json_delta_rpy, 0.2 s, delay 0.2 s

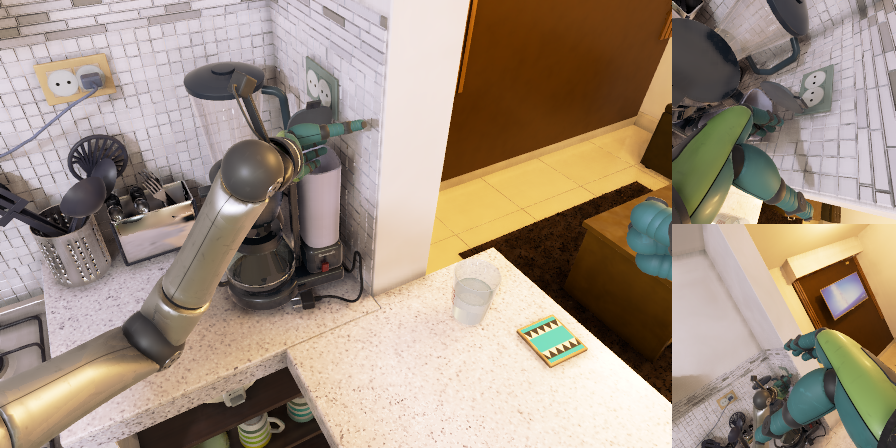R 417 -119 612, -21 96 -18, 87 27 40, 96, tips 15 -12 123, 21 106 124, 4 106 125, -13 107 122, -28 104 102. L 672 405 383, 100 -1 -6, 3 -86 51, 96, tips 15 12 123, 21 -106 124, 4 -106 125, -13 -107 122, -28 -104 102. Camera 271 -150 767, 45 62 -64, 81 -59 0

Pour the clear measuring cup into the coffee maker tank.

{"left": {"position": {"x": 2.4, "y": -31.8, "z": -34.1}, "rotation": {"roll": 3.5, "pitch": 2.2, "yaw": -0.6}}}
